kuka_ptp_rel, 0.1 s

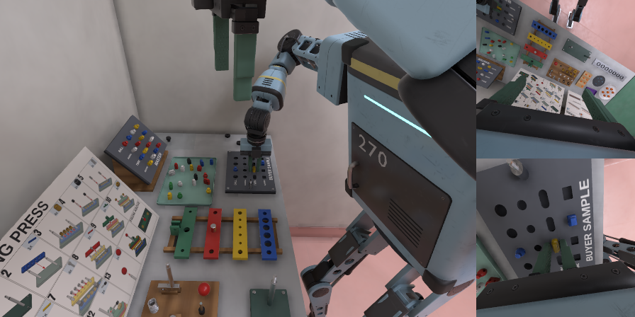R joints 10 92 -36 130 60 -56 -27, 244 -415 28, 0 1 -100, -97 25 0, 19. L joints 135 4 -73 69 -69 115 -105, 432 -13 523, 0 0 -100, 0 100 0, 110. Torso joints 471. Base. Camera 511 327 632, -21 -78 -58, -97 25 2

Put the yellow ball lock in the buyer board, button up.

R: PTP_REL {A1 0.33, A2 2.42, A3 0.14, A4 1.37, A5 1.49, A6 0.83, A7 0.48}
L: PTP_REL {A1 -0.01, A2 0.06, A3 0.01, A4 0.06, A5 0.01, A6 -0.01, A7 0.01}
